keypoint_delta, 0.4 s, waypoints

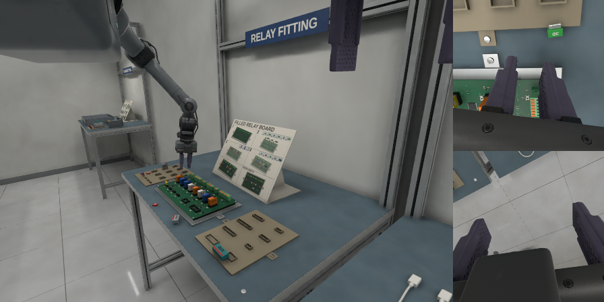R 146 -19 228, 0 100 0, 34 0 -94, 94. L -216 377 1093, -15 99 3, 93 13 36, 27. Base. Camera 443, -1 28 96, 100 4 0

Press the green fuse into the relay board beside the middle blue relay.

R500500500 L502533520512492543531509511 B500500500
